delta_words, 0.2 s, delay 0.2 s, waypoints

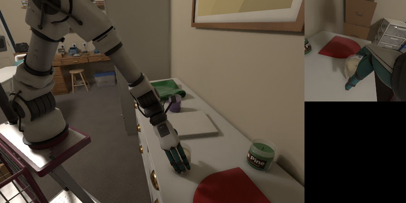R 82 430 410, 40 91 5, 11 0 -99, 96, tips 15 -12 123, 21 106 124, 4 106 125, -13 107 122. Camera 497, -2 46 89, 100 5 0

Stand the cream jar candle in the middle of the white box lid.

R right 1 down 2 away 1 tipaway 0i500500500r500500500
